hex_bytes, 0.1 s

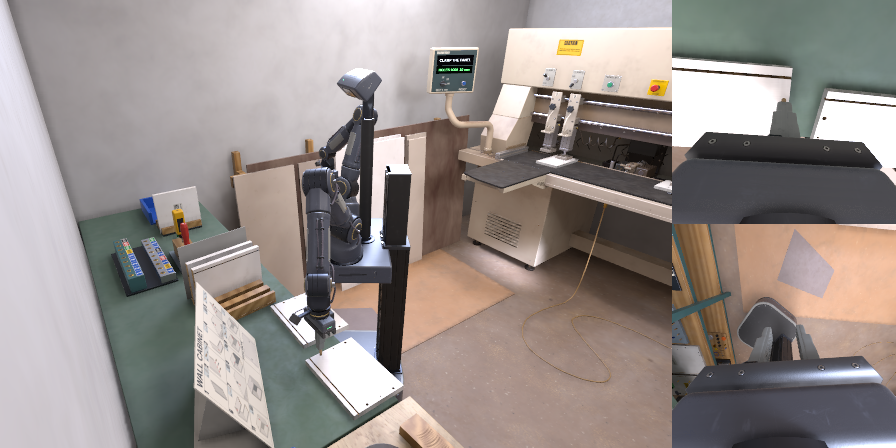R -49 790 2031, -1 100 0, 73 0 69, 34. L -56 887 984, 0 100 0, -57 0 82, 0. Base. Camera 946, 0 43 90, 100 1 0

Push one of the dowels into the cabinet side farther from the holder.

800800800800800800B107FB800829800800800FF2800800800
